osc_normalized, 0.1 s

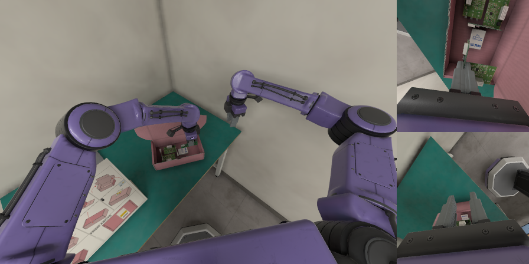R 556 -240 1033, 0 0 -100, -99 -10 0, 29. L 535 -38 926, 0 0 -100, 99 11 0, 2. Base. Head -9 52. Camera 124 -11 1536, 61 -10 -78, -16 -99 0

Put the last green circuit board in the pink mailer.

[0.000, 0.000, 0.000, 0.000, 0.000, 0.000, 0.38, 0.000, 0.000, 0.000, 0.000, 0.000, 0.000, 1.00, 0.000, 0.000, 0.000, 0.000, 0.000]
